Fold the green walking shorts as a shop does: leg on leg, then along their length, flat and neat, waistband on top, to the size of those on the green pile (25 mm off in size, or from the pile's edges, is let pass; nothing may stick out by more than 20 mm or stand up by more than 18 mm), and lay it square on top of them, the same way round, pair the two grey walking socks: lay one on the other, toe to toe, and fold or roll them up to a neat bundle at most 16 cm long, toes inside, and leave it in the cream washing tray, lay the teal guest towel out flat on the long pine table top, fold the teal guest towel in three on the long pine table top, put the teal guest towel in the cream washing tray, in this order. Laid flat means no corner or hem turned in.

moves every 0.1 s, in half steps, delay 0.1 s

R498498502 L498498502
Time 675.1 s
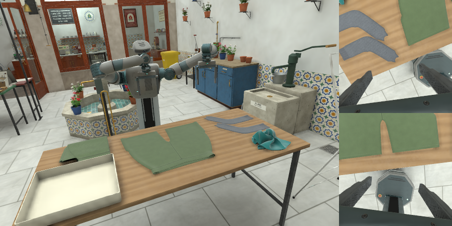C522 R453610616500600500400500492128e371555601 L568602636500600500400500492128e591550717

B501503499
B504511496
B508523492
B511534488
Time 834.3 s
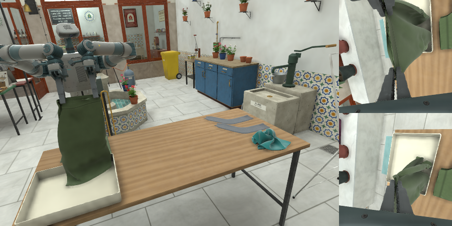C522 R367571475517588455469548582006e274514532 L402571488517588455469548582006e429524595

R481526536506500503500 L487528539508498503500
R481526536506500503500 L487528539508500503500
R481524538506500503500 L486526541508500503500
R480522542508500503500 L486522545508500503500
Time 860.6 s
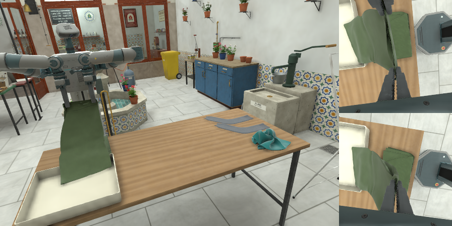C522 R335597538501600499465501594006e251519527 L371597552500600499465501593006e440531603

R480508544510500505500 L484508545510500503500
R480508546510500505500e498506498 L484508545510500503500
R480508546510500505500e498504498 L482508547510500503500
R480508546510500503500e498508498 L482506547510500503500
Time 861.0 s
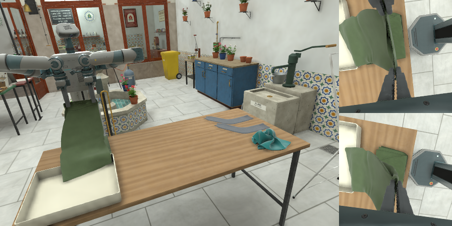C522 R333599544499600504465496593006e251521527 L369599558498600504464496593006e440533603

R480506546510500503500e498508498 L482506549512500503500
R480506546510500503500e498510498 L482506549512500503500
R480506546510500505500e500508498 L484506549510500503500
R480506546510500505500 L484508549510500503500
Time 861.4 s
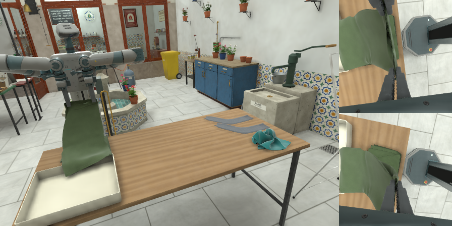C522 R330600550497600508465492593006e250521527 L366600564497600508465491593006e441534603

R480508548510498505500 L484508549510500503500
R480506548510498505500 L484508549510500503500
R480506548510500505500 L482506549510500503500
R480506546510500505500 L482506549512500503500e498504498
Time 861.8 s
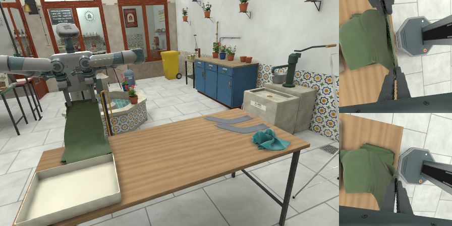C522 R327602558495599513465486592006e250522526 L363602572494599513465486592006e441535604

R480506544510500505500 L484506547
R485504535 L489504535508500501500
R490502521
L497498510
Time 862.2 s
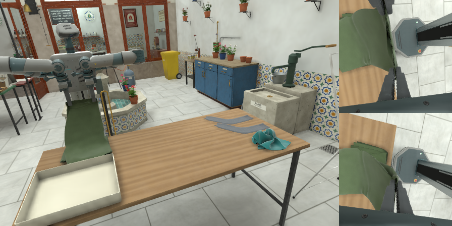C522 R325603565493598518465481592006e250524526 L361603579493598518465481592006e442536604

hold
hold
hold
hold
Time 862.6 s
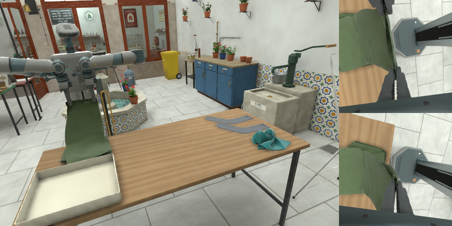C522 R325603565493598519465480592006e250524526 L360603579493598519465480591006e441536604

hold
hold
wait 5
R503482486498500500500 L505480486498500498500
R509466471494500497500 L513466471494500497500
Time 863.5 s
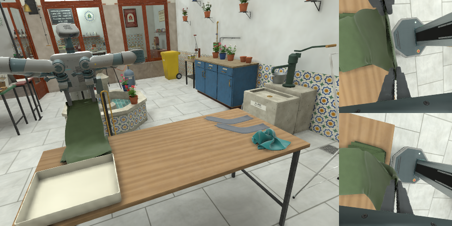C522 R324603566493598519465480592006e250524526 L360603579493598519465480591006e441536604

R514452455490500497500 L518450455490500495500
R516446451490500497500 L520446452490502495500
R517444449490500497500e499466510 L521444450490500495500
R519444449488500497500 L521444450490500495500
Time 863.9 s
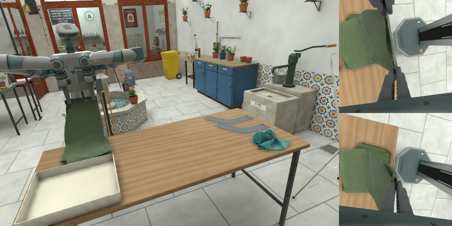C522 R327598560494599515465484592006e249521527 L363597574494599515465484592006e441532604

R519444447488500497500 L521444450488500495500
R519444449488498497500 L519444449488500495500
R519444447488500497500 L521444450488502495500
R517444449488500497500 L521444450488500495500
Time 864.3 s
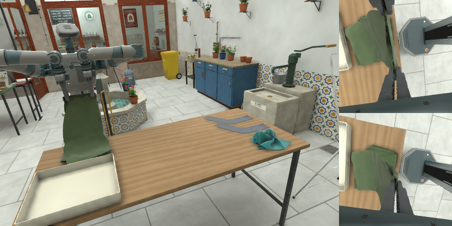C522 R330589551497599510465490593006e249515529 L366589565496599510464490593006e440528604

R517444447488500495500 L521446448488500495500
R519444445488500495500 L521446446489500493500e484468495
R519444443488500495500 L521446444489500493500e483470492
R519444441486500497500 L521446442489500493500e482466494
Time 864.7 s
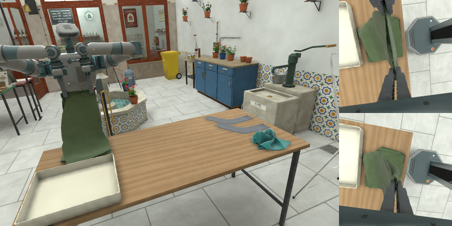C522 R333581543499600504465496594006e249511530 L369581557498600504464496593006e439523604

R519444441486500497500 L521446442486500495500e483472492
R519446441486500497500 L521448444486500495500
R519446441486498495500 L521448444486502495500
R519444441486498495500 L521448444487500493500
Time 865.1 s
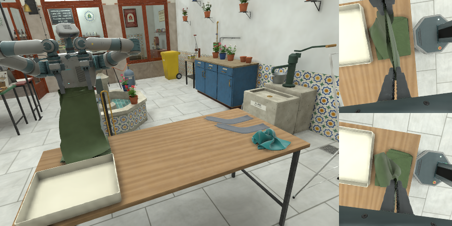C522 R336573534501600497465503594006e251508531 L372573547501600497464503593006e436519603

R519444441486500495500 L521446444487500493500
R519444443486500497500 L521446442487500493500
R519444443486500497500 L521446444486500495500
R519444441486500497500e521478512 L521448442486500495500
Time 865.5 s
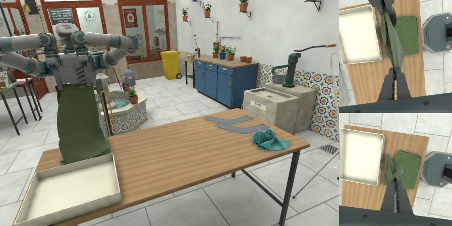C522 R340565524504600491465510593006e252505533 L376566538503600491464510593006e434515602

R522446438484500495500e519480512 L522450438487500493500
R522450432484500495500e521484510 L524452434485500493500
R522452428483500492500e521488508 L524454430485500493500
R521454426482500494500 L522456428483500492500
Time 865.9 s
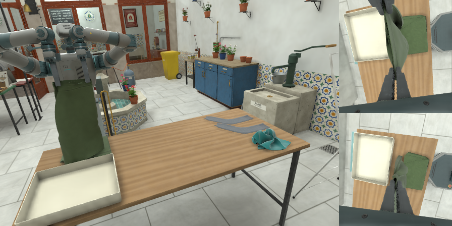C522 R343557514506599484465517592006e255501534 L379558528506599484465517592006e430512601

R523454426482500494500 L523458426483500492500
R523456426482500494500 L524460428483500492500e471484483
R522468430482500494500 L524470430483500492500
R522482432483500492500 L524482432483500492500
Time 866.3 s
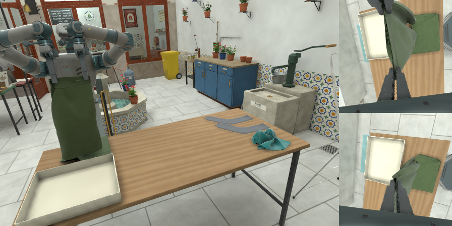C522 R347552504509597477466525591006e259500536 L383553518509597477465525590006e426510598

R522492436482500494500 L524494436483500492500
R520498433484500495500 L524498436485500493500
R522498436484500495500 L524500436485500493500
R519498439484500495500 L521500440485500493500
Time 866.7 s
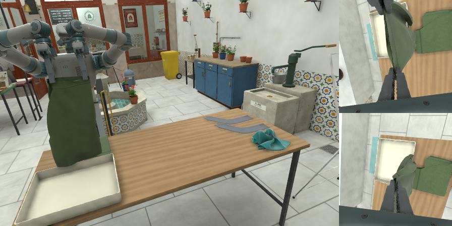C522 R351549492512594468466534588006e262501535 L387551506512594468466534588006e424510596

R514498457486500495500 L516498457
hold
R501496492 L503496492
hold
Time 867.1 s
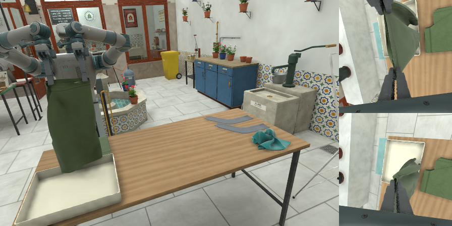C522 R354550484514591462467540585006e264502535 L390551497514592463467540586006e422511594

L500496502
hold
hold
hold
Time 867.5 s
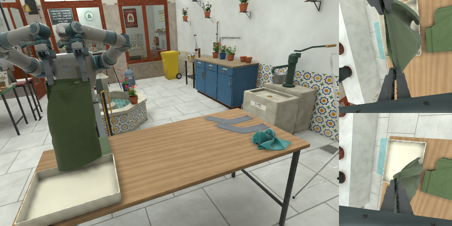C522 R354550483515591461468541585006e263502535 L390551497515591462468541585006e422511594

R506496482496500498500 L508498483494500497500
R513498463490500497500 L513498463490500497500
R519500445488500495500 L521500446486500495500e481508482
R519504441486500495500 L521504442486500495500
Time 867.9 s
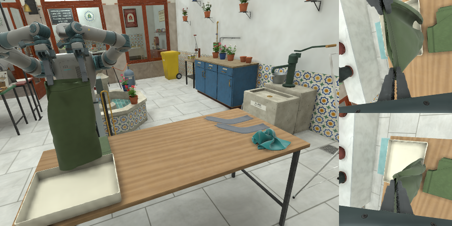C522 R355549481515590460468543584006e264503535 L391551495515590460468543585006e422512593

R514514455 L516516457
R506528476492500497500 L508530479
R501540492 L503540494496500498500
R498548502 L500546502
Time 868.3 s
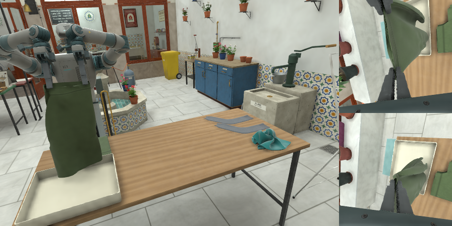C522 R358552473517588456469548582006e267506534 L394554487517588456469548582006e420514591

R498548502 L500550502
R498550502 L500552502
R498552502 L500552502
R498550504 L500550504
